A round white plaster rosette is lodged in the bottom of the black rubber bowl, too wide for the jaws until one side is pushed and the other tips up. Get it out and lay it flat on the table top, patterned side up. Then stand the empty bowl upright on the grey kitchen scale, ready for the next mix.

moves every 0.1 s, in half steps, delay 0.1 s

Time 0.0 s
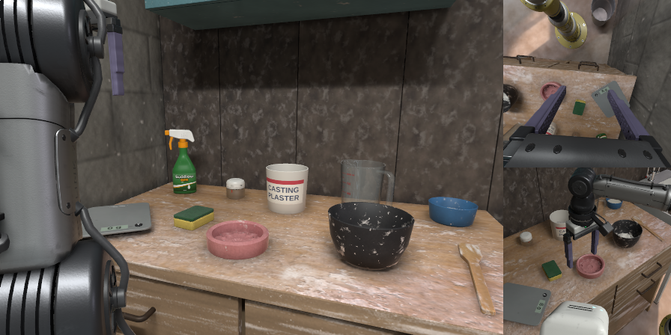C512 R436496391500600500406500533080e458446323

hold
R506502500
R519508501
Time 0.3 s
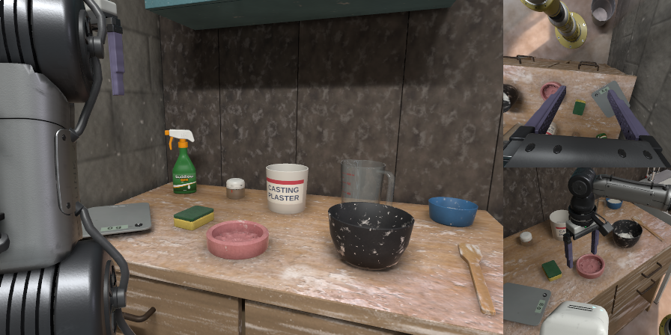C512 R436496392500600500406500533080e458446323

R542516503500502500500
R566524506500504500500
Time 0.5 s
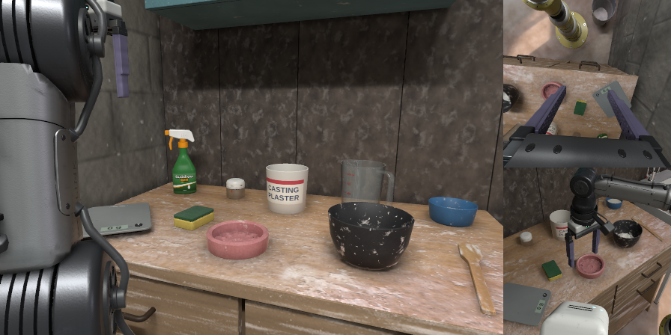C512 R439498392500600500406500533080e459445322

R583532508500506500500
R593536507500506500500
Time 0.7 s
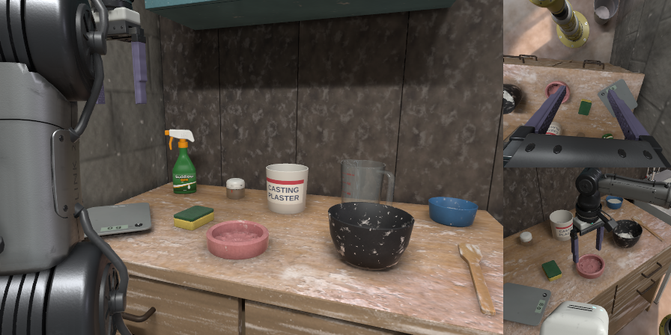C512 R447501393500600500406500535080e461445321

R597536509500504500500
R597536509501504498500
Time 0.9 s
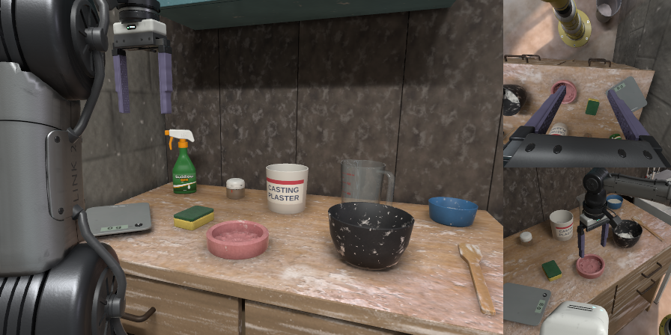C512 R458505394499600500407499537080e464445321

R597536509501506498500
R595536508501506498500
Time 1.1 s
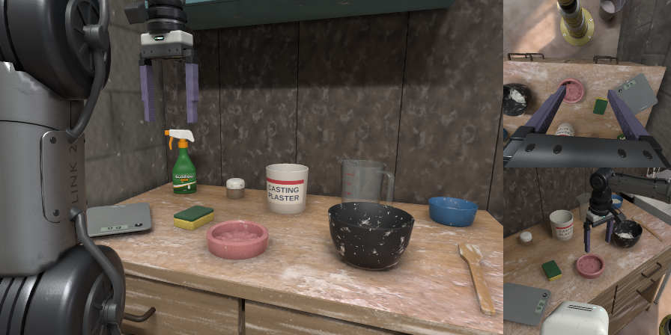C512 R469509395500600500408500539080e466445321

R595536508501504498500
R597536509501504498500
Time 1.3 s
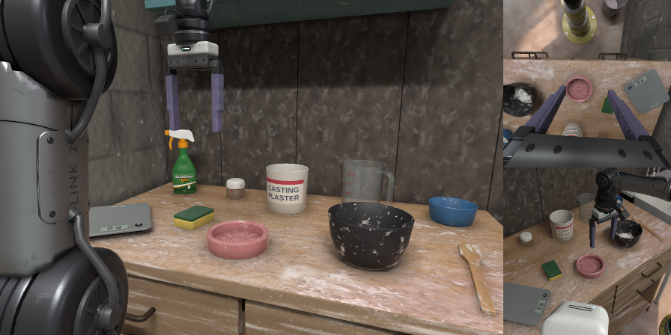C512 R480513396500600500409499541080e469446323

R597536509498506499500
R597538509498506499500
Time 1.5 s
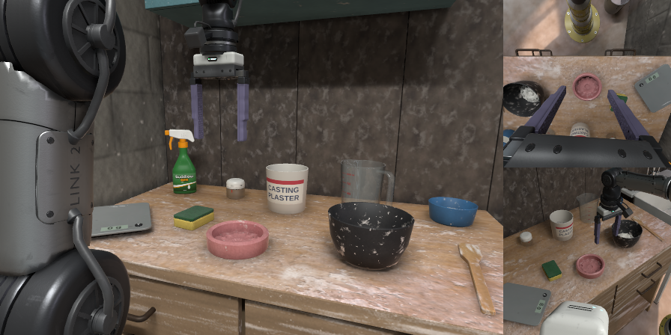C512 R491517397499600500409499542080e472447325

R597538509501506498500
R597536509501506498500
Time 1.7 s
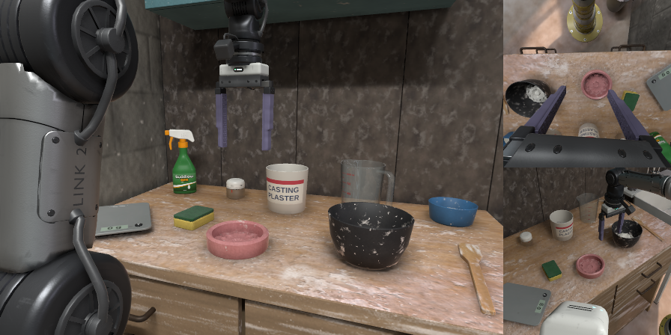C512 R501521398499600500410500544080e476448329

R597536509501504498500
R597536509501504498500
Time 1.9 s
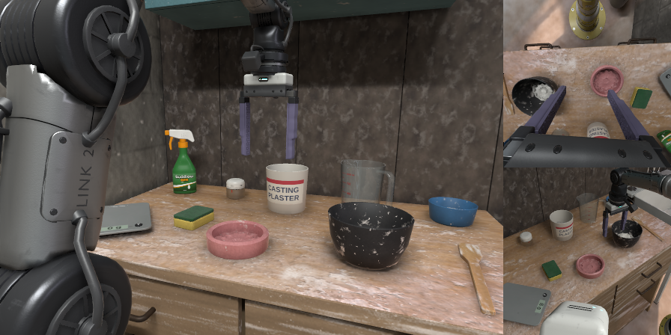C512 R512525399499600500411500546080e481451333

R595536508501506498500
R595536508501506498500
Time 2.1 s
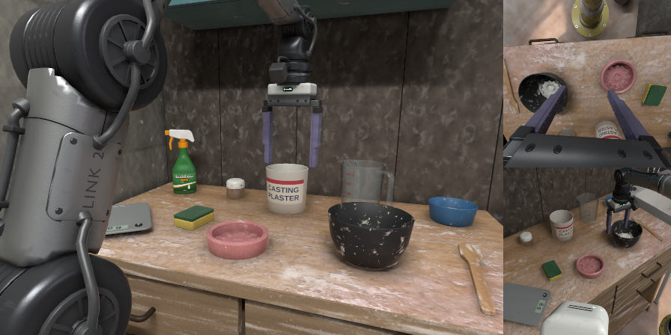C512 R523529400500600500412500548080e486453337

R597536509500504500500
R597536509500504500500
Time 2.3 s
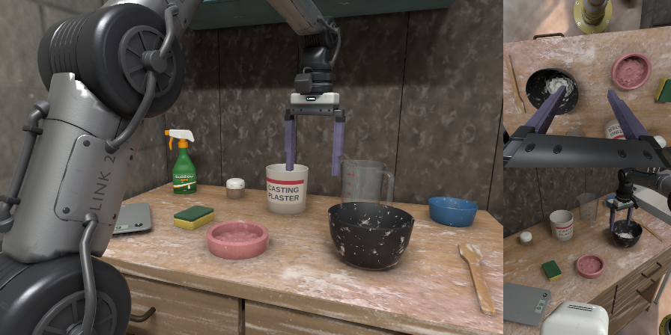C512 R534533401500600500413500550080e493457340

R593536507501506498500
R587534507501506498500
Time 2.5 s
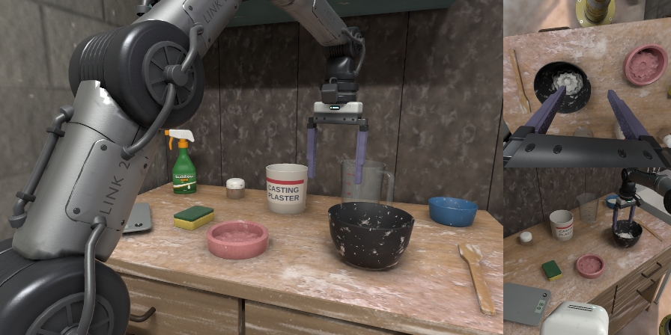C512 R545538402499600500414499551080e500462344

R566526506
R544516504501502498500
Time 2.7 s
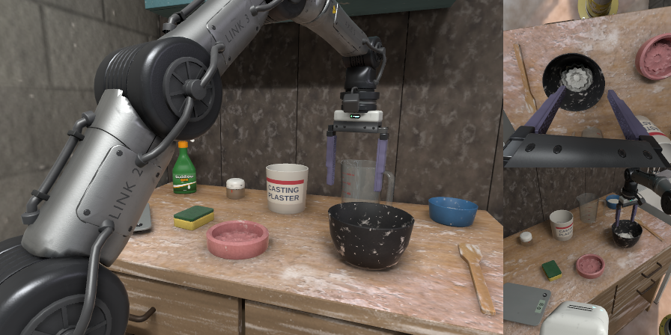C512 R554541403499600500415499553080e506467347

R523508502
hold
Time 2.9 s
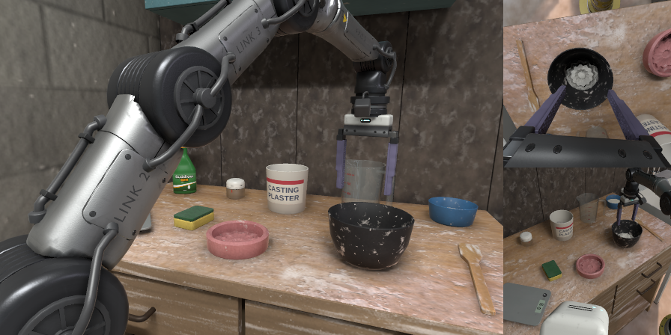C512 R558543403500600500415500553080e510471349

hold
hold
hold
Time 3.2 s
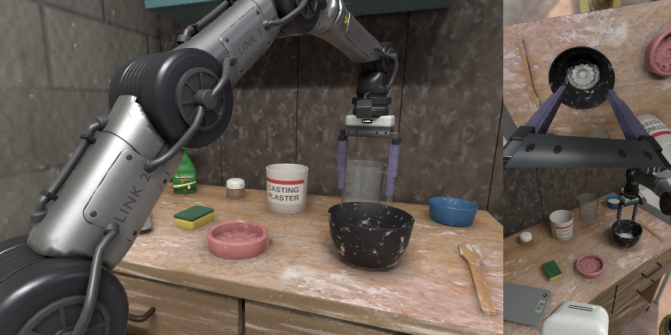C512 R558543403500600500415500553080e510471349

R504528495493500491491
R508560490486500482488
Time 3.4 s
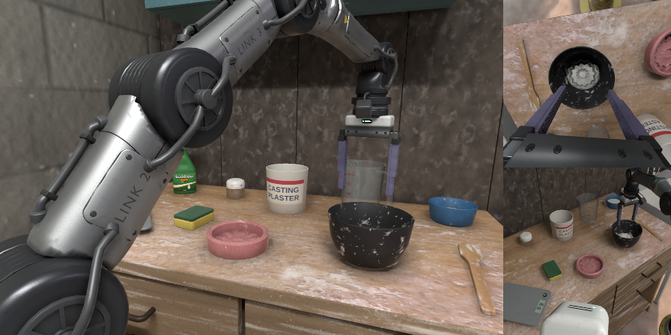C512 R559543403501600500416501554080e510471349

R505582493485500477500
R501590496487500478500
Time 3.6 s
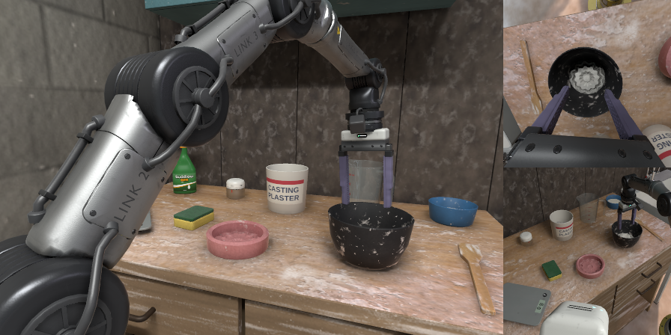C512 R559552402509599493416511553068e509472351

R498578499492500486500
R500558500
